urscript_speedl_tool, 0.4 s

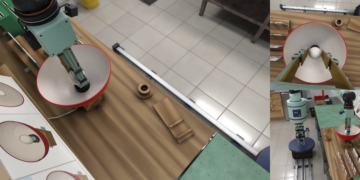R -231 500 359, 0 100 0, 65 0 -76, 63. Camera 670, -6 86 50, 100 7 0

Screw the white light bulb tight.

speedl(in_tool([0.000, 0.000, 0.000, -0.01, 0.00, -1.57]), a=5)
rq_move(164)
